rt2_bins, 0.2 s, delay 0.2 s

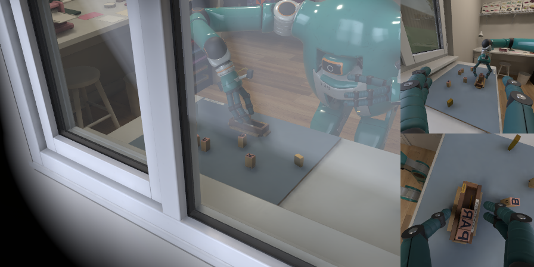R 484 -159 819, 0 51 -86, 96 24 15, 60, tips 0 -39 145, 12 38 146, -12 38 147. L 481 168 989, 33 -94 -7, -95 -32 -2, 126, tips 0 75 145, 12 -74 147, -12 -74 147. Camera 1596 551 1521, -67 -55 -50, -61 79 -5

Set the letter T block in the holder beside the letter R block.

0 144 106 143 128 126 99 134 128 128 128 128 128 128 128 128 128 128 128 128 128 128 128 0 128 128 128 128 128 128 128 128 128
